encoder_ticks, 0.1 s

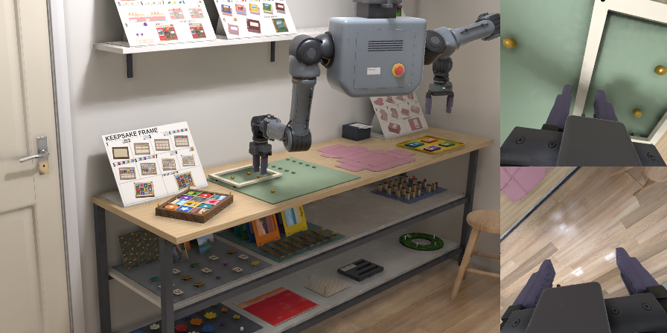R joints -36 106 15 102 -66 9 111, 389 -533 304, 0 0 -100, 0 -100 0, 94. L joints 3 1 2 89 18 -92 97, 446 286 66, 0 0 -100, 89 45 0, 36. Torso joints 668. Base. Camera -2229 1108 908, 92 -27 -28, -28 -96 1
1640,3258,2224,3206,1292,2146,3309,94,2081,2055,2069,3060,2248,1001,3153,36,668,0,0,2048

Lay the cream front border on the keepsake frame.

1640,3258,2224,3206,1292,2146,3309,94,2082,2055,2068,3052,2247,1008,3153,36,668,0,0,2048
